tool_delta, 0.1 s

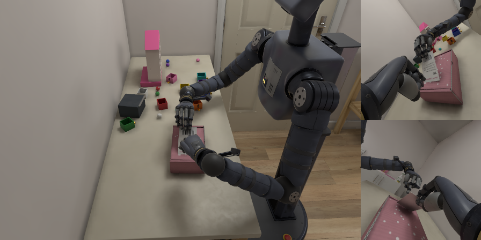R 21 702 844, -5 59 -81, -4 -81 -59, 0, tips 15 42 124, 21 53 125, 4 52 124, -12 50 121, -27 51 109. L 30 720 726, -19 87 46, 34 50 -80, 0, tips 21 -44 80, 18 -47 124, 6 -44 74, -10 -40 67, -22 -38 60. Base. Camera 849, -1 62 79, 100 2 0

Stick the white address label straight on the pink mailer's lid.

R500483499498500500500t501508497i500494498m500496498r500500500l500500500 L500500500500500500500t501500500i500500500m500500500r500500500l500500500
